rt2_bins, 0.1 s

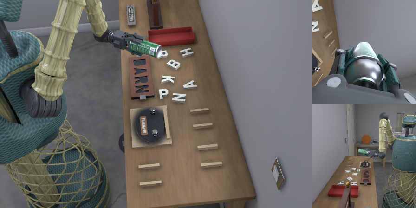R 614 -115 321, 52 -85 -1, 1 0 100, 64. Camera 7 -1323 1470, 31 56 -77, 85 -53 -4

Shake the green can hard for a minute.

0 147 98 128 128 128 128 131
